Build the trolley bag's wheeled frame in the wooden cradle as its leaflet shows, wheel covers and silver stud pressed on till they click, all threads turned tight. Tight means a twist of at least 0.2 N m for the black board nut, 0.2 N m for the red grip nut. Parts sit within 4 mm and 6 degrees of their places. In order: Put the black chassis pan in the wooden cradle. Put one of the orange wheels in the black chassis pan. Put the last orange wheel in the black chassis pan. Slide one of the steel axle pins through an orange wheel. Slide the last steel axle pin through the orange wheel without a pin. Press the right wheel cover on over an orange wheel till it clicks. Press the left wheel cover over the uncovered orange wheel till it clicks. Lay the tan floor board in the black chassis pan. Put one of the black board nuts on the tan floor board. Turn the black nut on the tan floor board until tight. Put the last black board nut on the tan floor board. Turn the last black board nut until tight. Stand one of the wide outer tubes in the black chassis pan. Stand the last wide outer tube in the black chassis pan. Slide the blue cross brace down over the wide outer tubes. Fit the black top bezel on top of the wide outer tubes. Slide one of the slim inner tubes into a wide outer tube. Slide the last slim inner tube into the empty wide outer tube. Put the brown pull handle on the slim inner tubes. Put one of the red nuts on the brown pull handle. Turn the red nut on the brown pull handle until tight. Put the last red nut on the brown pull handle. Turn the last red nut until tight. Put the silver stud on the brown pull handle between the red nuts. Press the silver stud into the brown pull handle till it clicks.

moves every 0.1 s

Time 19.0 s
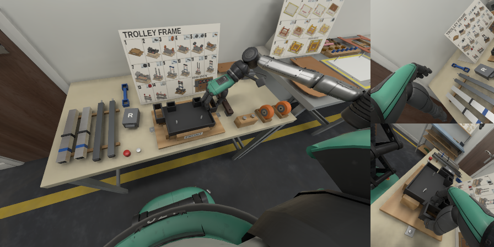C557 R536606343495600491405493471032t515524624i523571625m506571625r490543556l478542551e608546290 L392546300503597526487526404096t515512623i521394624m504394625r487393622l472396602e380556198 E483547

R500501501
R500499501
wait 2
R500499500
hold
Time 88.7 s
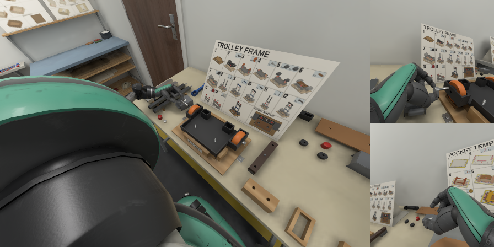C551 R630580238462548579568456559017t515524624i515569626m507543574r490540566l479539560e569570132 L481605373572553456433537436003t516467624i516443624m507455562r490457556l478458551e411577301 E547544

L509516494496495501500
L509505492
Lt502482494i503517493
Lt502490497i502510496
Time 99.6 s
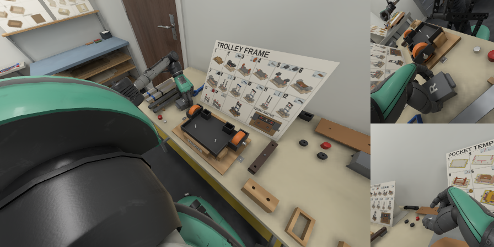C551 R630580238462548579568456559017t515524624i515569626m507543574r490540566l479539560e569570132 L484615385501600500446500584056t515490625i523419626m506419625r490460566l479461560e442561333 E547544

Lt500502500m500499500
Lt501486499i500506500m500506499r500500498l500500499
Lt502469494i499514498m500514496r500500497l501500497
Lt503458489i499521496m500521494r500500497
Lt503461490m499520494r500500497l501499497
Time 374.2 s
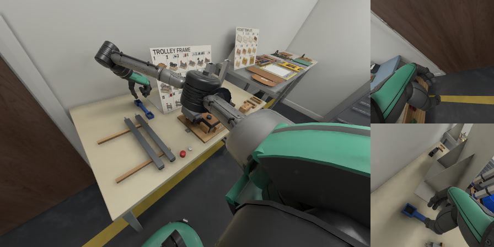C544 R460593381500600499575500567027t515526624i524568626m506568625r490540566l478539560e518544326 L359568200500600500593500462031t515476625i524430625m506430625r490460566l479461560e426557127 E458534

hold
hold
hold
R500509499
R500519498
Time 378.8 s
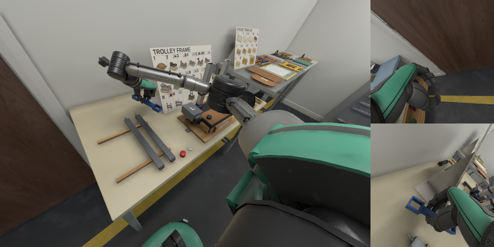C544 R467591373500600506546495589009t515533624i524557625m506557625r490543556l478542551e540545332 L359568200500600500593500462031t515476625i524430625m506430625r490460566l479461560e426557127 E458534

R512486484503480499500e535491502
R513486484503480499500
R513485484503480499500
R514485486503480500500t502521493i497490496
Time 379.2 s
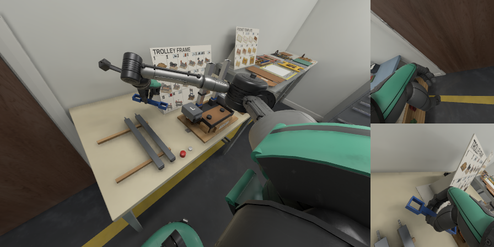C544 R472585367499599511519489598009t515533624i524557625m506557625r490543556l478542551e554542332 L359568200500600500593500462031t515476625i524430625m506430625r490460566l479461560e426557127 E458534

R515481489503480500500
R518477494502480499500
R522471501501479498500
R526466507500479498500t502520493m499491496
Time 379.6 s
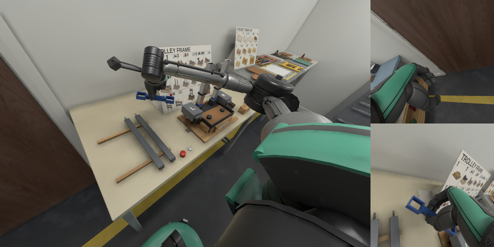C544 R479576364496599514490486599009t515533624i523557625m506557625r490543556l478542551e569539329 L359568200500600500593500462031t515476625i524430625m506430625r490460566l479461560e426557127 E458534

R530461513500480498500
R532456517499480497500t502519493
R533455520499480497500
R533454521499480497500
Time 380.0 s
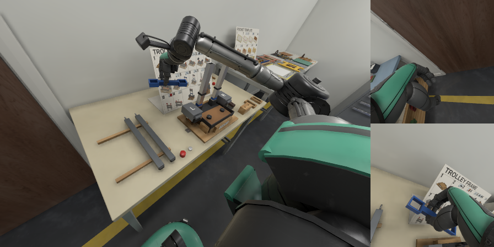C544 R491559371496599512463488592009t515533624i523557625m506557625r490543556l478542551e584534322 L359568200500600500593500462031t515476625i524430625m506430625r490460566l479461560e426557127 E458534

R533454521499481497500
R533454521499481496500
R533454522499480497500
R533454522499480497500
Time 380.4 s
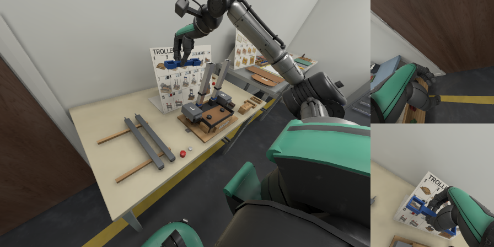C544 R504541379497600509439491579009t515533624i523557625m506557625r490543556l478542551e589532319 L359568200500600500593500462031t515476625i524430625m506430625r490460566l479461560e426557127 E458534

R535455520499482497500e493490505
R539459518498484497500e491489506
R545470513497491497500e498492501
R552488506496502498500e510499492
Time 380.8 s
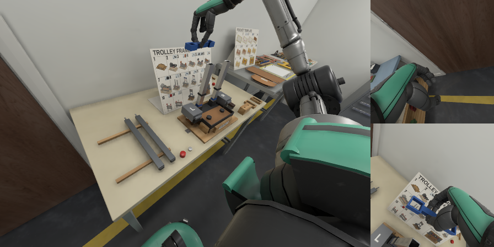C544 R520526386498600505423496564009t515533624i523557625m506557625r490543556l478542551e586529321 L359569200500600500593500462031t515476625i524430625m506430625r490460566l479461560e426557127 E458534

R553502500496510498500e521504485
R548511496496513499500
R534516495496511499500
R519521497498507500500
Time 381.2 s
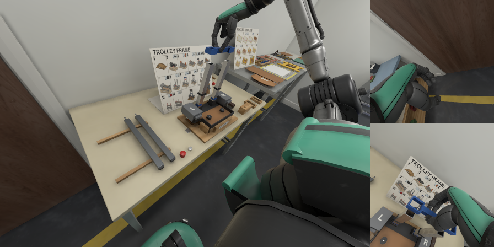C544 R538528385500600500433500575009t515533624i523557625m506557625r490543556l478542551e595530314 L359568200500600500593500462031t515476625i524430625m506430625r490460566l479461560e426557127 E458534

R507518499499503500500
R502510500
Rt501519493
hold
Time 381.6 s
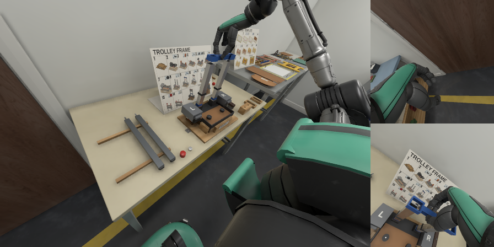C544 R541533385500600499435501576009t515533624i523557625m506557625r489543556l478542551e598531311 L359568200500600500593500462031t515476625i524430625m506430625r490460566l479461560e426557127 E458534

hold
R500501499500499500500
R500504499501499500500
R500506499501499500500
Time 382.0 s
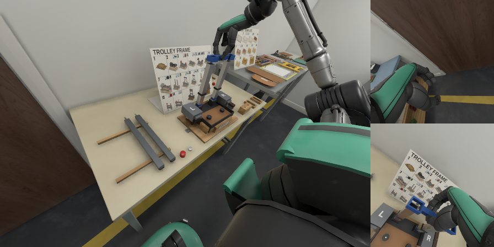C544 R541534385500600499435500576009t515533624i523557625m506557625r490543556l478542551e599531310 L359568200500600500593500462031t515476625i524430625m506430625r490460566l479461560e426557127 E458534

R500507500501499500500
R500508500
R500508500
R500505500
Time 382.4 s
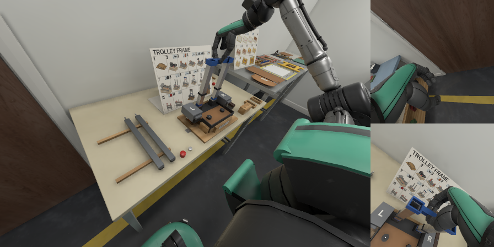C544 R541537385500600500434500575009t515533624i523557625m506557625r490543556l478542551e600532309 L359568200500600500593500462031t515476625i524430625m506430625r490460566l479461560e426557127 E458534

hold
hold
hold
R500512500
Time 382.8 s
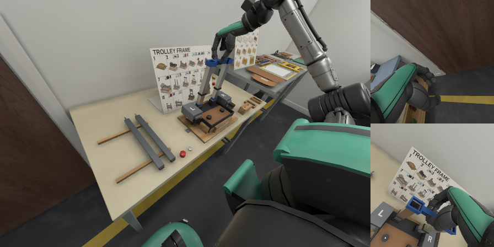C544 R540538385500600500434500575009t515533624i523557625m506557625r490543556l478542551e600532309 L359568200500600500593500462031t515476625i524430625m506430625r490460566l479461560e426557127 E458534

R500526500
R500538500
R500541499501500500500e512506487
R500542499
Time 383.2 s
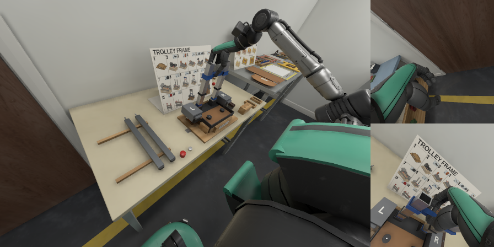C544 R541553385501600501434500575009t515533624i523557625m506557625r489543556l478542551e604533304 L359568200500600500593500462031t515476625i524430625m506430625r490460566l479461560e426557127 E458534

R500539500
R501534500
R501525500
R500518500
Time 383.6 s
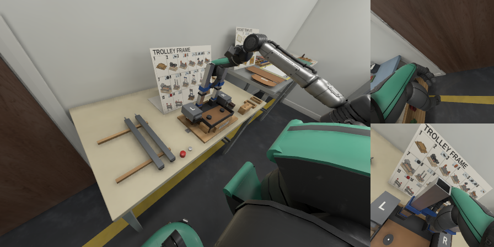C544 R541566385501600501434499575009t515534624i523557625m506557625r490543556l478542551e607534301 L359568200500600500593500462031t515476625i524430625m506430625r490460566l479461560e426557127 E458534

R500513499
R500507499
hold
R500500500
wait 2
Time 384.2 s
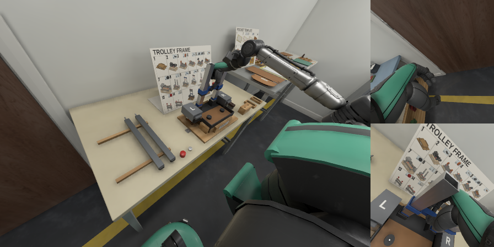C544 R541568385501600502434499575009t515534624i523557625m506557625r490543556l478542551e607534300 L359568200500600500593500462031t515476625i524430625m506430625r490460566l479461560e426557127 E458534

Rt500510497i499495498m500495498
Rt500501500i500499500m500499500
Rt500499500i500501500m500501500
Rt500499500i500502500m500502500
Rt500499500i500502500m500502500
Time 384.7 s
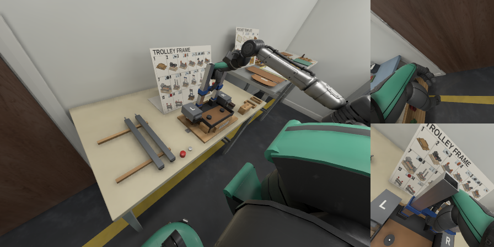C544 R541568385501600502434499575013t515531624i523559626m506559626r490543556l478542551e607534300 L359568200500600500593500462031t515476625i524430625m506430625r490460566l479461560e426557127 E458534

Rt500498500i500503500m500503500
Rt500493500i500509500m500509500r500498504l500499503
Rt500494500i500508500r500499503
Rt500497500r500498507l501498506
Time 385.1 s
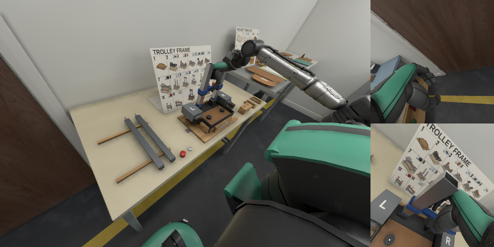C544 R541568385501600501434499575026t515526624i523567626m506567626r490542558l478541553e607534300 L359568200500600500593500462031t515476625i524430625m506430625r490460566l479461560e426557127 E458534

Rr500500504l500499503
Rr500500504l500500503
Rr500500502l500500502
R500496500r500500502
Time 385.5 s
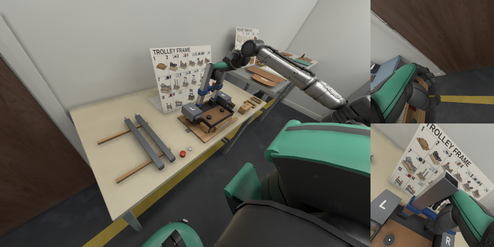C544 R541568385501600501434499575028t515526624i523568626m506569626r490541564l478540557e607534300 L359568200500600500593500462031t515476625i524430625m506430625r490460566l479461560e426557127 E458534

R500490500l501500501
R501485499r500499501l501500501
R502483498
R507481492r500499501
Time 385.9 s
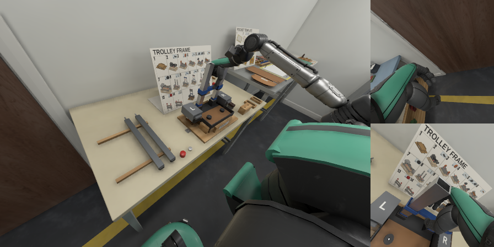C544 R541564385501600501434499575028t515526624i523568626m506569626r490541565l479540559e607534300 L359568200500600500593500462031t515476625i524430625m506430625r490460566l479461560e426557127 E458534

R514479484l500499501
R519478478
R518480478
R513486484500500500500
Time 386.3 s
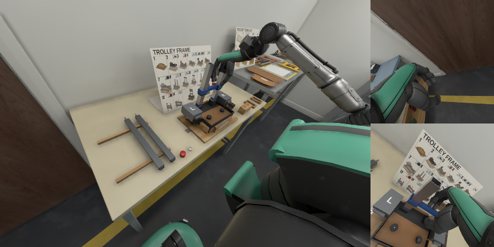C544 R547555377500600502434499575028t515526624i523568626m506569626r490540566l478539560e611534294 L359568200500600500593500462031t515476625i524430625m506430625r490460566l479461560e426557127 E458534

R506493493
hold
hold
hold
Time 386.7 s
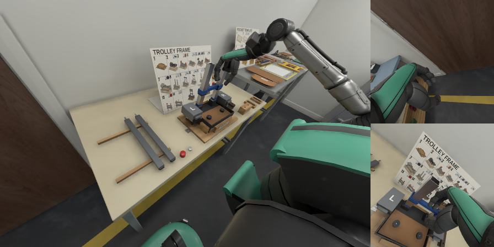C544 R549553376500600502434499576028t515526624i523568626m506569626r490540566l478539560e612534292 L359568200500600500593500462031t515476625i524430625m506430625r490460566l479461560e426557127 E458534

R506500493
R513500485e507505485
R519499479
R520499477
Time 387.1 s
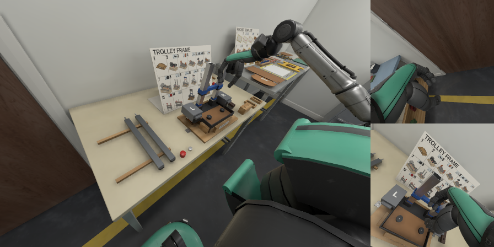C544 R553553371500600502434499576028t515526624i523568626m506569626r490540566l478539560e614535287 L359568200500600500593500462031t515476625i524430625m506430625r490460566l479461560e426557127 E458534

R518500480
R513500485
R507500492
hold
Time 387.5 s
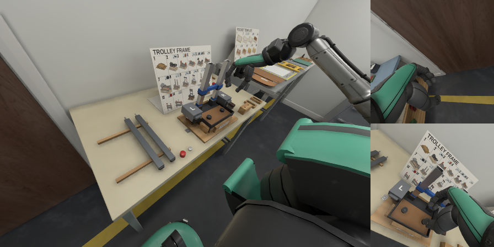C544 R559553364500600502435499576028t515526624i523568626m506569626r490540566l478539560e617536280 L359568200500600500593500462031t515476625i524430625m506430625r490460566l479461560e426557127 E458534

hold
hold
B500498500
B499491500
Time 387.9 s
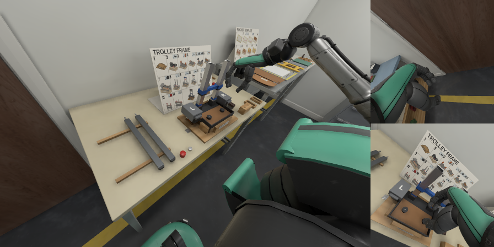C544 R559553364501600502434499575028t515526624i523568626m506569626r490540566l478539560e617536280 L359569200500600500593500462031t515476625i524430625m506430625r490460566l479461560e426557127 E458534

R501500500 B499480500
B498469500
B498460500
B497452501
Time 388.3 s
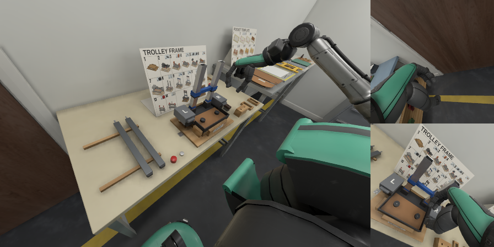C544 R559553364501600502434499575028t515526624i523568626m506569626r490540566l478539560e615536278 L359568200500600500593500462031t515476625i524430625m506430625r490460566l479461560e424557125 E458534

B497446501
B497443501
B497441500
B497441500
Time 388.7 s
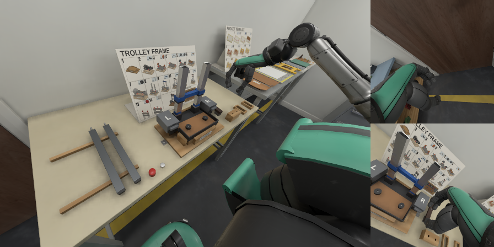C544 R559553364501600502434499575028t515526624i523568626m506569626r490540566l478539560e614536278 L359568200500600500593500462031t515476625i524430625m506430625r490460566l479461560e423557125 E458534

B497443500
B497448501
B497455501
B498464500
